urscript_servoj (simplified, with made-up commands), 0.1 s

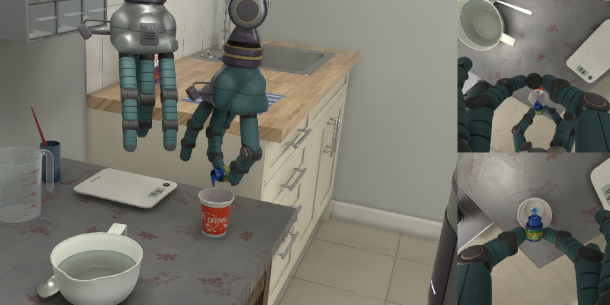R joints 9 42 -5 111 -32 24 52, 624 -297 154, 4 5 -100, 80 -60 0, 26, tips 0 -28 231, 37 124 232, 0 26 235, -37 124 232. L joints -51 79 -55 64 38 66 134, 772 -164 275, 0 4 -100, 60 -80 -3, 24, tips 0 28 231, 37 -125 232, 0 -24 234, -37 -125 232. Torso joints 211. Camera 225 861 641, 31 -89 -34, -93 -35 7
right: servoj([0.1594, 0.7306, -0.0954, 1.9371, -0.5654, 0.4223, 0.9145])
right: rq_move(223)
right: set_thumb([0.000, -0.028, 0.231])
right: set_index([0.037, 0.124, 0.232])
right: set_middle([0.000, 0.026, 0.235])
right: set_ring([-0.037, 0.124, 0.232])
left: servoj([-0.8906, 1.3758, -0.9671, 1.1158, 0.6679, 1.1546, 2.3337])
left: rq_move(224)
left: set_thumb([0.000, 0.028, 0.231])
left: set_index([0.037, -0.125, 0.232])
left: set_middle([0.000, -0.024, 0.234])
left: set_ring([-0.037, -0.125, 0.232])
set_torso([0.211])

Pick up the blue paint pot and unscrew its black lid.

right: servoj([0.1253, 0.7407, -0.1167, 1.9248, -0.5764, 0.4459, 0.9327])
right: rq_move(242)
right: set_thumb([0.000, -0.004, 0.221])
right: set_index([0.037, 0.125, 0.232])
right: set_middle([0.000, -0.015, 0.216])
right: set_ring([-0.037, 0.125, 0.232])
left: rq_move(243)
left: set_thumb([0.000, 0.017, 0.227])
left: set_middle([0.000, -0.007, 0.228])
